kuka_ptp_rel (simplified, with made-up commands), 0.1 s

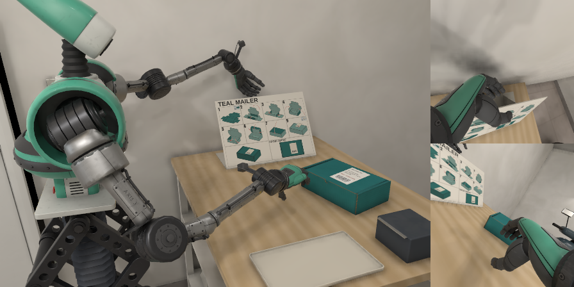R joints 27 23 -29 88 51 -33 -11, 600 -64 87, 34 40 -85, 77 40 49, 58, tips 15 10 125, 21 83 125, 4 83 125, -12 84 121, -28 86 110. L joints 79 40 -41 41 44 -65 108, 733 491 303, 75 -37 -55, -4 -86 51, 46, tips 15 -16 124, 21 -77 125, 4 -77 125, -13 -78 122, -28 -80 109. Torso joints 317. Base. Camera 117 -972 624, 24 91 -35, 96 -28 -5

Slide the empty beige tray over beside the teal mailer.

R: PTP_REL {A1 -0.54, A2 1.67, A3 1.22, A4 2.23, A5 -4.43, A6 -6.08, A7 6.13}
L: PTP_REL {A1 -0.05, A2 0.04, A3 0.01, A4 0.09, A5 0.00, A6 -0.02, A7 0.04}
L: GRIP(46.1)
